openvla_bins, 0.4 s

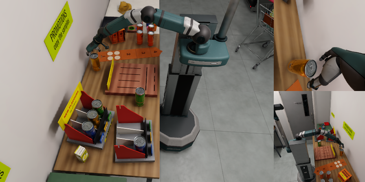R -338 -299 1554, -2 23 97, -93 36 -11, 54, tips 15 0 125, 15 94 125, 6 43 74. Base. Camera 2110, -1 -62 -78

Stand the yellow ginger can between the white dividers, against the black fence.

126 138 140 148 109 115 143 128 128 128 128 128 128 128 128 128 128 128 128
